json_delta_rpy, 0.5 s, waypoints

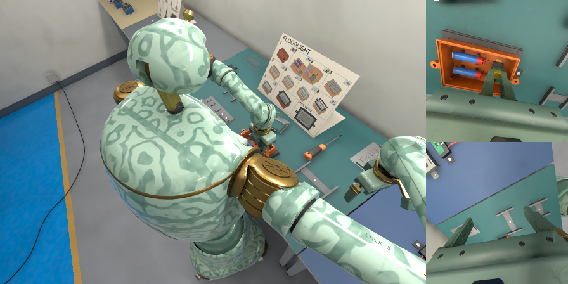R 310 -425 189, 0 1 -100, -85 53 0, 110. L 342 -45 59, 0 0 -100, -30 -95 -1, 14. Base. Camera -97 -331 855, 34 49 -81, 65 -74 -18

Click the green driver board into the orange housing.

{"right": {"position": {"x": 0.2, "y": 0.2, "z": 0.2}}, "left": {"position": {"x": 0.6, "y": 0.8, "z": -30.3}, "rotation": {"roll": -0.1, "pitch": -0.1, "yaw": 0.1}, "grip": 0.00}, "base": {"forward": 0.1, "left": -0.2, "turn_left": 0.0}}
